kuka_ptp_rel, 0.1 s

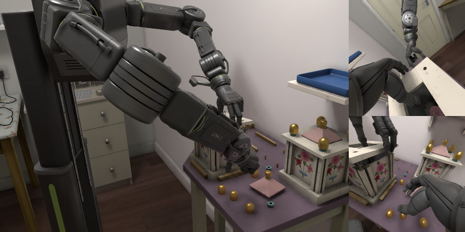R joints 72 52 -116 98 99 -12 10, 448 -140 94, -29 40 -87, 87 49 -6, 33, tips 12 17 105, 20 62 105, 5 62 105, -8 34 56, -17 33 50. L joints 80 35 -112 111 43 -26 39, 441 -13 174, 5 -15 -99, -45 88 -16, 66, tips 12 0 104, 20 -78 105, 5 -79 105, -9 -34 55, -18 -33 50. Torso joints 847. Base. Camera 352 -877 555, -8 92 -37, 100 6 -6

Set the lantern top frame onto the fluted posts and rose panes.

R: GRIP(32.9)
L: PTP_REL {A1 -0.13, A2 -0.12, A3 0.10, A4 -0.05, A5 -0.12, A6 -0.10, A7 0.09}
L: GRIP(64.1)
L: SET_thumb({thumb_x -0.7, thumb_y -2.0, thumb_z 0.0})
L: SET_index({index_x 0.0, index_y 1.4, index_z 0.1})
L: SET_middle({middle_x 0.0, middle_y 1.6, middle_z 0.0})
